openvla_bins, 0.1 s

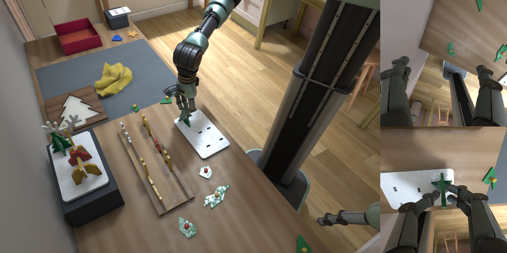R -17 -68 927, -4 59 80, -53 -70 49, 13, tips 0 -16 145, 12 15 146, -12 14 146. L 337 228 483, 0 64 77, -81 -45 37, 126, tips 0 75 145, 12 -74 147, -12 -74 147. Base. Camera 762, 0 -64 -76

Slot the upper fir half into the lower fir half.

128 128 128 128 128 128 32 128 128 128 128 128 128 128 128 128 128 128 128 128 128 128 255 128 128 128 128 128 128 128 128 128 128 128 128
